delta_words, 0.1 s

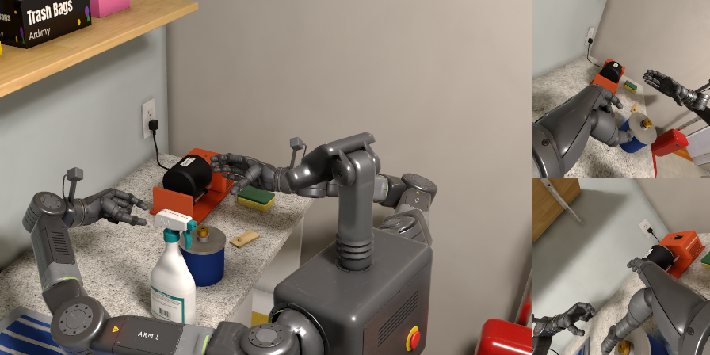R -73 728 1332, -93 13 -35, -35 0 94, 96, tips 14 -33 109, 21 126 110, 4 127 111, -12 127 108, -30 123 87. L -239 771 1219, 91 41 9, 10 0 -99, 29, tips 15 -16 124, 15 -77 125, 6 -43 74, -10 -40 66, -22 -39 59. Base. Camera 1831, 3 48 88, 100 -5 0

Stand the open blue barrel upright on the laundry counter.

done
